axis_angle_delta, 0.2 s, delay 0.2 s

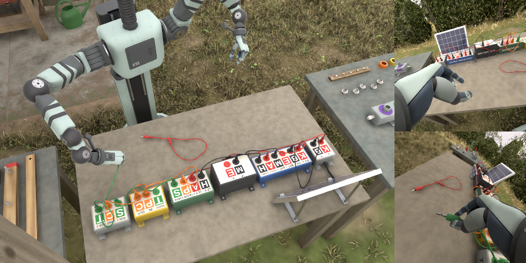R 461 -304 121, -27 19 -94, 50 87 3, 4, tips 11 27 105, 13 50 106, 6 38 52, -9 36 47. L 346 373 254, 6 -54 -84, -99 -12 0, 14, tips 13 -21 104, 13 -58 105, 5 -37 62, -8 -34 56. Base. Camera 1195 -384 1238, -49 32 -81, 54 84 0

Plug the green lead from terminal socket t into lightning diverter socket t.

right position: 4.5 2.3 2.9; rotation: -0.43 -0.90 0.05 17.8; gripper: 0.0; thumb: 0.2 1.5 -0.4; index: 0.3 -1.5 -0.5; middle: 0.0 0.0 0.0; ring: 0.0 0.0 0.0
left position: 0.0 0.0 0.0; gripper: 1.4; thumb: 0.0 0.0 0.0; index: 0.0 0.0 0.0; middle: 0.0 0.0 0.0; ring: 0.0 0.0 0.0
base: 0.0 0.0 0.0
